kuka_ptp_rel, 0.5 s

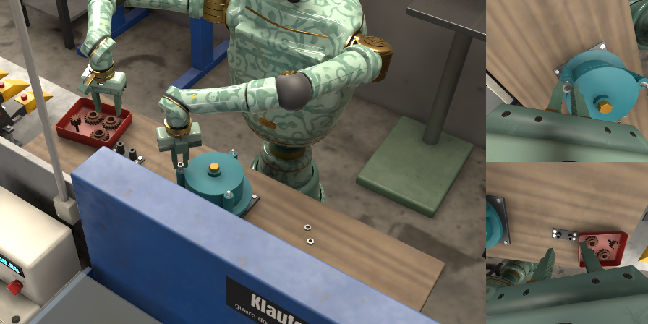R joints 104 64 -96 104 -122 111 -18, 453 -345 220, 0 0 -100, 37 -93 0, 48. L joints 108 -9 -114 69 137 -85 142, 470 -85 167, 0 0 -100, -73 69 0, 16. Torso joints 377. Base. Camera 1424 693 1404, -60 -37 -71, -54 84 3

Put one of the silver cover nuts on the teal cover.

R: PTP_REL {A1 -0.05, A2 -0.12, A3 -0.03, A4 -0.23, A5 0.03, A6 -0.04, A7 -0.09}
L: PTP_REL {A1 -1.26, A2 -0.21, A3 -0.04, A4 -0.75, A5 -0.96, A6 0.15, A7 -1.72}
L: GRIP(0.2)
